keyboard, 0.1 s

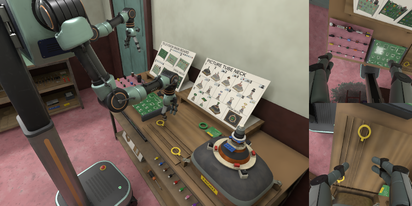R 56 630 805, 0 100 1, 63 0 77, 53, tips 0 -36 145, 12 34 147, -12 34 146. L -180 400 1334, 0 100 0, 69 0 -72, 126, tips 0 75 145, 12 -74 147, -12 -74 147. Base. Camera 760, -2 56 83, 100 4 0

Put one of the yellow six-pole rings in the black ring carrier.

R> a12 f14 w14 q1
